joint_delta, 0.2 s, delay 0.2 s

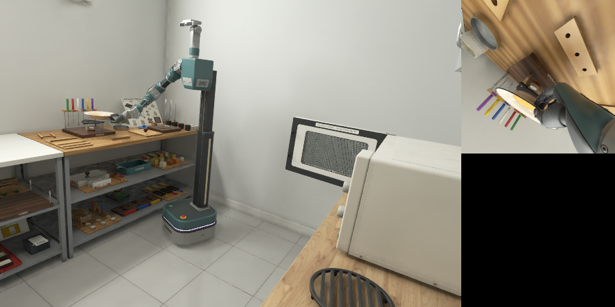R joints 26 44 -63 87 -21 -87 -69, 528 -401 984, 57 -78 27, 12 -25 -96, 3, tips 15 51 121, 21 68 124, 4 70 125, -13 65 121, -27 66 109. Torso joints 895. Base. Camera 1181 1940 1368, -61 -75 -26, -79 60 10

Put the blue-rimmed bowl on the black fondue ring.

R539496490386513596517497t504530478i499483495m500489498r500498500l500501500 B500500500
